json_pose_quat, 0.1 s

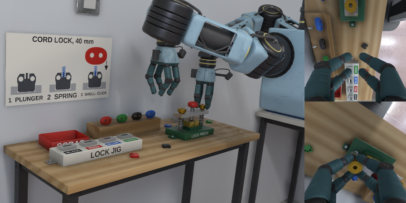R 376 32 102, 0 0 -100, -48 88 0, 3, tips 19 -10 130, 19 9 130, -19 10 130, -19 -10 130. L 364 266 170, 0 0 -100, -100 0 0, 14, tips 19 15 131, 19 -15 131, -19 -15 131, -19 15 131. Base. Camera -417 1114 360, 68 -71 -19, -71 -70 9
{"right": {"position": [0.376, 0.032, 0.102], "rotation": [0.001, -0.249, 0.969, -0.001], "gripper": 0.003, "thumb": [0.019, -0.010, 0.130], "index": [0.019, 0.009, 0.130], "middle": [-0.019, 0.010, 0.130], "ring": [-0.019, -0.010, 0.130]}, "left": {"position": [0.364, 0.266, 0.170], "rotation": [0.001, -0.707, 0.707, 0.001], "gripper": 0.014, "thumb": [0.019, 0.015, 0.131], "index": [0.019, -0.015, 0.131], "middle": [-0.019, -0.015, 0.131], "ring": [-0.019, 0.015, 0.131]}, "base": [0.000, 0.000, 0.000]}

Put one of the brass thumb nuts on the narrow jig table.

{"right": {"rotation": [0.000, -0.496, 0.869, -0.001], "gripper": 0.000, "thumb": [0.019, -0.008, 0.129], "index": [0.019, 0.006, 0.129], "middle": [-0.019, 0.006, 0.128], "ring": [-0.019, -0.007, 0.129]}, "left": {"rotation": [0.001, -0.707, 0.707, 0.002], "thumb": [0.019, 0.016, 0.131]}}
